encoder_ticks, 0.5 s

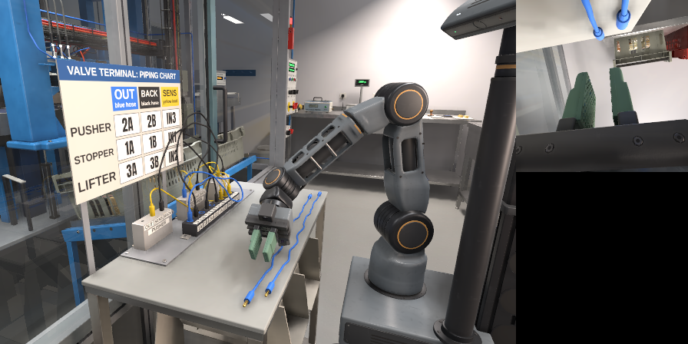R joints -23 2 131 78 55 57, 348 286 72, -3 85 -52, -100 -3 0, 19. Torso joints 298. Base. Camera 139 861 408, 34 -90 -26, -93 -36 1
1785,2072,3537,2934,2670,2696,19,298,0,0,2048

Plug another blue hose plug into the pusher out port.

1751,2135,3536,3007,2631,2627,19,298,0,0,2048
